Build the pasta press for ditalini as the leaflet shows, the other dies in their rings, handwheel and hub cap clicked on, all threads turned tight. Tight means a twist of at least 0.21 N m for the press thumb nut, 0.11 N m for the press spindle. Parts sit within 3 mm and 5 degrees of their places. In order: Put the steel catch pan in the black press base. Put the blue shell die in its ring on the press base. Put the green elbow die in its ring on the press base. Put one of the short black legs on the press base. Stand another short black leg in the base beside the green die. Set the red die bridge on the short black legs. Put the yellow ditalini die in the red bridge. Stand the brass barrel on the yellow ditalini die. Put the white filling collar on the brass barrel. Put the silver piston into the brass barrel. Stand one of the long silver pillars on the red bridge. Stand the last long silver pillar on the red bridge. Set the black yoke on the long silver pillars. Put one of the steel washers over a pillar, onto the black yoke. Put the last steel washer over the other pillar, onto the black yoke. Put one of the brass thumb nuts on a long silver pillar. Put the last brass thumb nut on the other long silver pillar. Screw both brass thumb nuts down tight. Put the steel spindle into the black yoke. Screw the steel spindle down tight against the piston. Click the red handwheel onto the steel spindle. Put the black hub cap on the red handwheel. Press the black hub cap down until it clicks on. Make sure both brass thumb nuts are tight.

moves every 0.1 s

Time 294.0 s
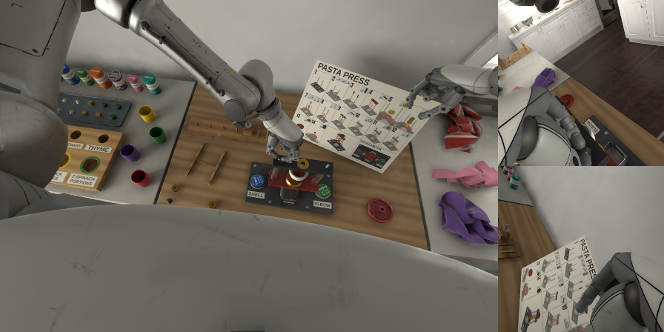C566 R608606338500600501456499590014t515530634i517572636m507547580r489544572e642593239 L522635317494599486409500540001t518461623i519437624m507452569r488453561e431536349 E509566

Lt499494498
L499500498t499494498
L499502498t499494498
L499503498t499497499i500503499
Lt500500499i500500501
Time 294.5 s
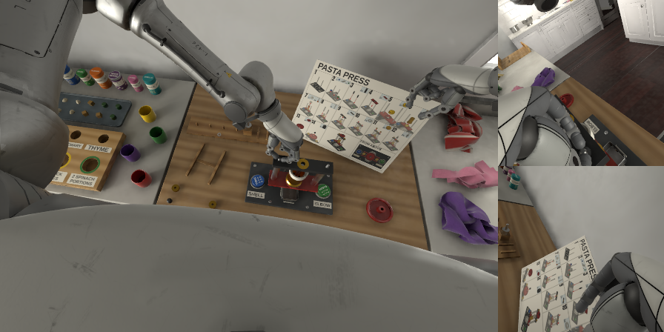C566 R608606338500600501456499590014t515530634i517572636m507547580r489544572e642593240 L522636317494599486409500540001t518461623i519437624m507452569r488453561e432536349 E509566

Lt500501500i500499500
hold
Lt500503500i500498499m500500502r500501502
Lt499505500i499494500m500501506r500502505
Lt499505500i499495500m500501508r501503507
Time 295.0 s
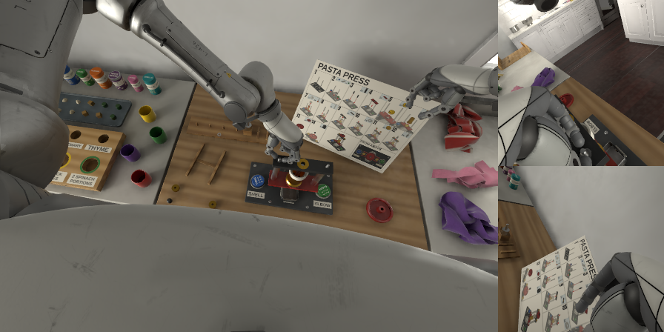C566 R608606338500600501456499590014t515530634i517572636m507547580r489544572e642593240 L522636317494599486409500540006t517465622i518433624m507452573r488455564e432537349 E509566

Lm500501507r501502507
Lm500500502
Lm500500502r500500503
Lm500500502
hold
Lm500500502
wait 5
L498500498
hold
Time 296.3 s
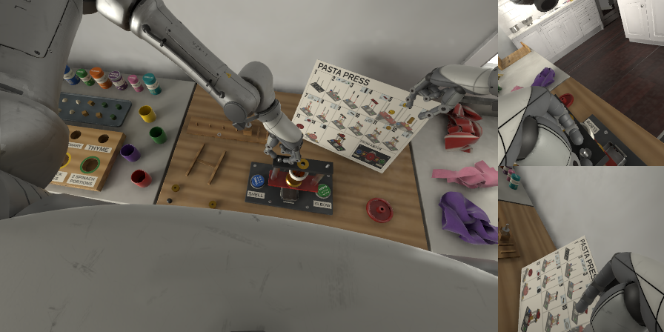C566 R608606338500600501456499590014t515530634i517572636m507547580r489544572e642593239 L522636317494599486409500540009t517467623i518431624m507453580r489456571e432537349 E509566

hold
hold
L499490499t500503500i500497500
L497483502500499500500
L490489514500495500500
L482501526500491500500
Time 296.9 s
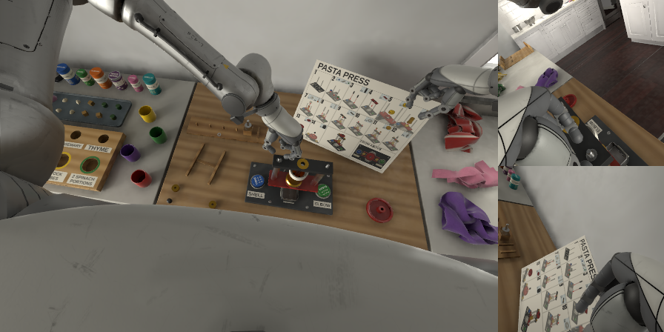C566 R608606338500600501456499590014t515530634i517572636m507547580r489544572e642593240 L520632320494599486407500538013t516470623i518428624m507453580r489456571e428533348 E509566

L474514535500489500500e478504496
L470524538500489500500e478511496
L469529537500490500500e475521495
L469531535500490500500e476523494
Re500502502 L469532534501488500500e479522494
